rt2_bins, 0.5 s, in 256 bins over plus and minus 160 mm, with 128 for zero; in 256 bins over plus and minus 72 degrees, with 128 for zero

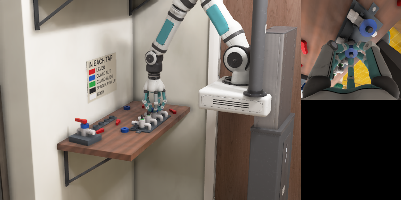R 488 -33 66, 0 -1 -100, -95 30 0, 30, tips 0 -22 146, 21 -6 146, 13 20 146, -14 19 146, -21 -7 146. Base. Camera -485 1873 666, 45 -86 -25, -89 -46 0

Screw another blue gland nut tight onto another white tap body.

0 127 129 128 128 128 37 230 128 128 128 128 128 128 129 128 128 129 128 128 128 128 128 128 128 128
